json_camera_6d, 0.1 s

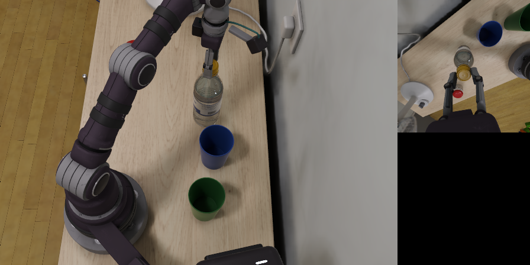R 24 -136 799, -3 44 90, -30 86 -42, 31. Camera 879, 4 -44 -90
{"arm": {"position": [0.024, -0.136, 0.799], "rotation": [0.954, 0.281, -0.104, -0.298, 0.855, -0.424], "gripper": 0.031}}

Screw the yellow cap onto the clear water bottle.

{"arm": {"position": [0.024, -0.135, 0.804], "rotation": [0.593, 0.733, -0.333, -0.804, 0.520, -0.287], "gripper": 0.000}}
